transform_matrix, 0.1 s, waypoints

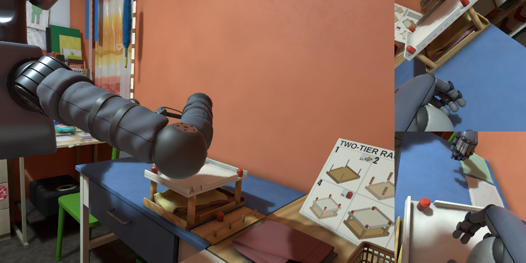R 455 -237 169, 0 0 -100, 54 84 0, 31, tips 15 24 124, 24 70 125, 6 70 125, -10 40 66, -21 39 60. L 555 144 97, 0 0 -100, -1 100 0, 36, tips 15 -22 124, 21 -72 125, 4 -72 125, -12 -73 122, -27 -74 109. Base. Camera -139 -875 432, 70 69 -18, 71 -70 7
right matrix: -0.840 0.543 0.001 0.455 0.543 0.840 0.004 -0.237 0.001 0.003 -1.000 0.169; gripper: 0.031; thumb: 0.015 0.024 0.124; index: 0.024 0.070 0.125; middle: 0.006 0.070 0.125; ring: -0.010 0.040 0.066; little: -0.021 0.039 0.060
left matrix: -1.000 -0.010 0.002 0.555 -0.010 1.000 -0.003 0.144 -0.002 -0.003 -1.000 0.097; gripper: 0.036; thumb: 0.015 -0.022 0.124; index: 0.021 -0.072 0.125; middle: 0.004 -0.072 0.125; ring: -0.012 -0.073 0.122; little: -0.027 -0.074 0.109
base: 0.000 0.000 0.000

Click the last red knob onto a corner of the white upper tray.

right matrix: -0.703 0.711 0.002 0.471 0.711 0.703 0.004 -0.279 0.002 0.004 -1.000 0.168; gripper: 0.032; middle: 0.006 0.069 0.125; ring: -0.010 0.041 0.066
left matrix: -1.000 -0.002 0.002 0.555 -0.002 1.000 -0.003 0.144 -0.002 -0.003 -1.000 0.097; gripper: 0.034; thumb: 0.015 -0.023 0.124
